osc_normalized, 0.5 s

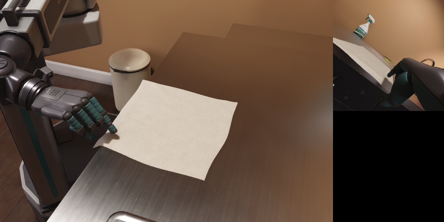R -21 -603 915, 41 -41 -81, 58 -58 58, 26, tips 15 16 122, 16 79 123, 6 36 86, -9 31 79, -18 32 70. Camera -100 -1108 1376, 31 70 -64, 91 -42 -1

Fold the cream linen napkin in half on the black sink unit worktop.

[0.065, -0.066, -0.064, -0.264, -0.258, -0.001, 0.48, -0.001, 0.019, -0.001, -0.004, 0.006, 0.000, 0.001, -0.005, 0.004, 0.001, 0.001, 0.000, -0.002, -0.002, -0.002]
